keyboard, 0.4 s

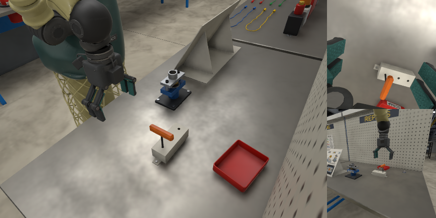R -161 390 458, 0 100 0, 57 0 82, 112. Base. Camera 1458, -4 67 74, 100 6 0

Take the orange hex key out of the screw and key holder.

> d26 r3 s5
